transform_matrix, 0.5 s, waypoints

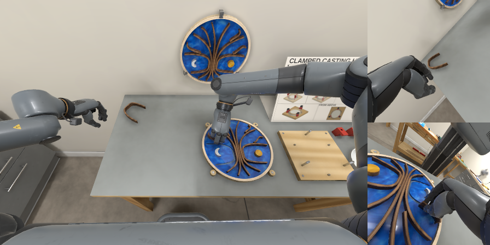R 447 -163 42, -6 2 -100, -94 32 6, 0, tips 16 39 123, 24 56 124, 6 55 124, -13 42 57. L 482 327 134, 0 0 -100, -97 26 0, 15, tips 17 -31 124, 25 -62 125, 6 -62 124, -13 -41 67. Base. Camera 124 -1 605, 59 -1 -81, -2 -100 0
right matrix: -0.325 -0.944 -0.062 0.447 -0.946 0.324 0.016 -0.163 0.005 0.064 -0.998 0.042; gripper: 0.000; thumb: 0.016 0.039 0.123; index: 0.024 0.056 0.124; middle: 0.006 0.055 0.124; ring: -0.013 0.042 0.057
left matrix: -0.262 -0.965 0.004 0.482 -0.965 0.262 0.000 0.327 -0.001 -0.004 -1.000 0.134; gripper: 0.015; thumb: 0.017 -0.031 0.124; index: 0.025 -0.062 0.125; middle: 0.006 -0.062 0.124; ring: -0.013 -0.041 0.067
base: 0.000 0.000 0.000

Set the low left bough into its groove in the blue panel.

right matrix: -0.314 -0.947 -0.062 0.448 -0.949 0.314 0.012 -0.163 0.008 0.063 -0.998 0.031; thumb: 0.020 0.067 0.110; index: 0.023 0.041 0.118; middle: 0.006 0.043 0.117; ring: -0.013 0.041 0.057
left matrix: -0.262 -0.965 0.004 0.482 -0.965 0.262 -0.001 0.328 -0.001 -0.004 -1.000 0.134; gripper: 0.016; thumb: 0.016 -0.030 0.124; ring: -0.013 -0.041 0.066
